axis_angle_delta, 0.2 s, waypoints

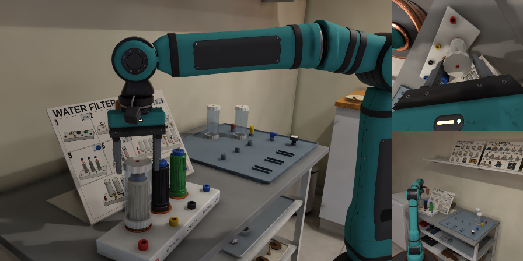R 488 409 180, 0 -1 -100, 60 80 -1, 68. Camera 10 891 461, 54 -79 -28, -82 -57 4

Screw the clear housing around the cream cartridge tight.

position: 0.0 0.0 0.0; rotation: 0.00 0.00 1.00 56.2
